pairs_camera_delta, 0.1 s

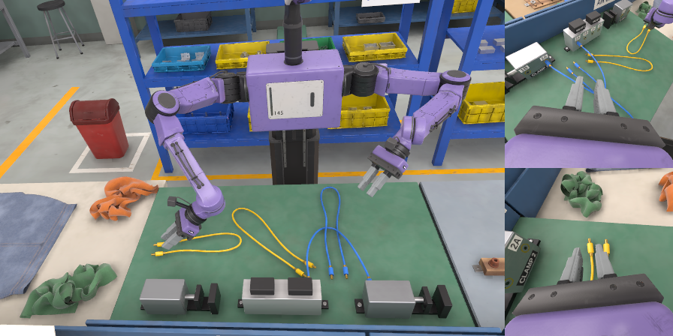R -273 234 1178, -71 65 29, -25 -61 75, 26. L 332 61 1065, -59 80 10, -56 -49 66, 23. Base. Camera 972, -9 -76 -64

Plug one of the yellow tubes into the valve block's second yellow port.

R: position x=-18 y=+22 z=+13 rotation rx=-0.4 ry=+0.7 rz=+0.8 | L: position x=-1 y=+0 z=+0 | base forward=+0 left=+0 turn_left=+0.0
